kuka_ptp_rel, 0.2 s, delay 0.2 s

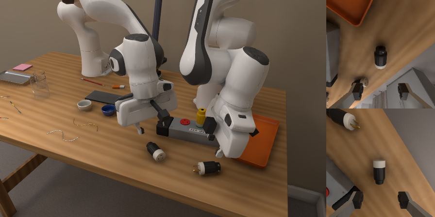R joints 46 49 15 84 -16 37 4, 454 294 115, 10 21 -97, 89 -45 0, 60. L joints 1 1 -22 157 40 22 -109, 428 502 114, 15 -19 -97, 78 63 0, 60. Camera 985 660 596, -72 -44 -54, -52 86 0

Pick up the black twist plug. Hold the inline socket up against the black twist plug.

R: PTP_REL {A1 0.07, A2 0.19, A3 -0.08, A4 0.06, A5 -0.05, A6 -0.26, A7 0.07}
L: PTP_REL {A1 -0.18, A2 0.70, A3 0.32, A4 -0.26, A5 1.27, A6 -0.17, A7 -1.12}
